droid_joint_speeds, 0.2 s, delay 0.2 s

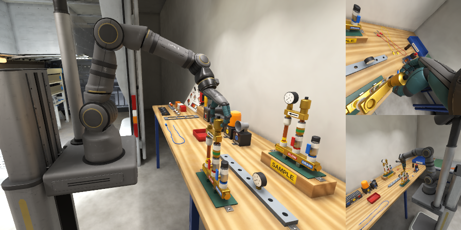R joints 14 6 13 107 -42 62 92, 460 -106 263, 0 0 -100, 27 -96 0, 39, tips 12 14 104, 20 65 105, 5 65 105. Torso joints 586. Base. Camera 188 -637 447, 20 94 -27, 98 -21 -1

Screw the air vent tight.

[-0.02, -0.18, -0.52, 0.18, 1.64, -0.76, -2.96, 0.51, 0.000, 0.000, 0.000, 0.000, 0.000, 0.000, 0.000, 0.000, 0.000, 0.000, 0.000, 0.000, 0.00]
